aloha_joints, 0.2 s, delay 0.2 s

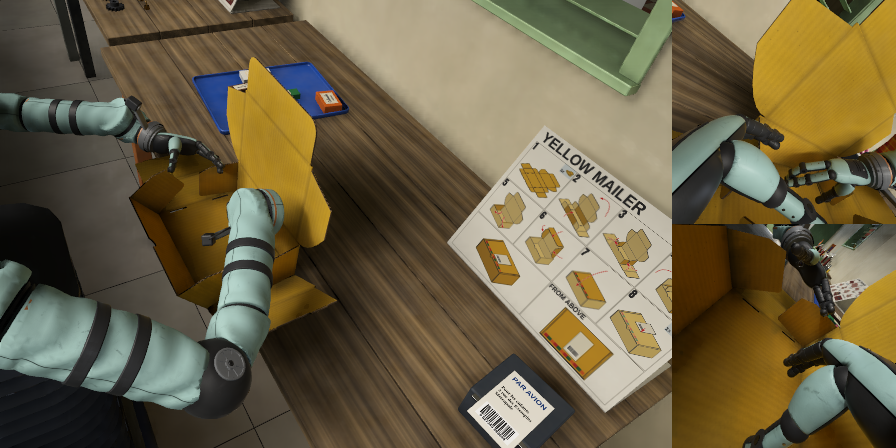R joints 56 38 -55 97 90 -61 -4, 474 -10 31, 2 8 -100, 21 97 8, 80, tips 12 -7 103, 18 88 105, 4 83 108. L joints 9 43 -19 113 108 -31 47, 445 128 104, -2 -100 -4, -97 1 23, 81, tips 13 11 103, 18 -89 104, 7 -87 106. Torso joints 218. Base. Camera 226 -663 776, 42 57 -70, 87 -49 12
[0.158, 0.759, -0.329, 1.965, 1.879, -0.543, 0.816, 1.00, 0.013, 0.011, 0.103, 0.018, -0.089, 0.104, 0.007, -0.087, 0.106, 0.982, 0.663, -0.968, 1.691, 1.566, -1.071, -0.073, 0.99, 0.012, -0.007, 0.103, 0.018, 0.088, 0.105, 0.004, 0.083, 0.108, 0.218, 0.000, 0.000, 0.000]

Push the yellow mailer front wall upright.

[0.160, 0.759, -0.331, 1.960, 1.885, -0.548, 0.819, 1.00, 0.013, 0.010, 0.103, 0.018, -0.089, 0.104, 0.002, -0.090, 0.105, 0.933, 0.754, -0.832, 1.936, 1.596, -1.007, -0.009, 1.00, 0.013, -0.010, 0.104, 0.018, 0.089, 0.104, 0.004, 0.089, 0.106, 0.218, 0.000, 0.000, 0.000]
